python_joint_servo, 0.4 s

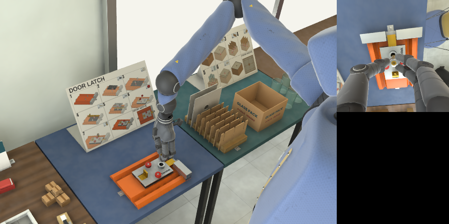R joints 106 32 -124 121 -62 0 24, 626 -141 113, 0 0 -100, -87 49 0, 12, tips 0 -19 176, 15 15 178, -15 17 178. Torso joints 801. Base. Camera 73 862 1283, 37 -68 -64, -85 -52 7
arm.servo_j([1.858, 0.560, -2.163, 2.106, -1.076, -0.005, 0.410])
arm.gripper.move(0.012)
arm.move_thumb(0.000, -0.019, 0.176)
arm.move_index(0.015, 0.015, 0.178)
arm.move_middle(-0.015, 0.017, 0.178)
torso.move(0.801)
base.move(0.000, 0.000, 0.000)

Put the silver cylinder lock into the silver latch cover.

arm.servo_j([1.839, 0.559, -2.168, 2.101, -1.072, -0.021, 0.407])
arm.gripper.move(0.000)
arm.move_thumb(0.000, -0.010, 0.173)
arm.move_index(0.015, 0.008, 0.175)
arm.move_middle(-0.015, 0.010, 0.175)
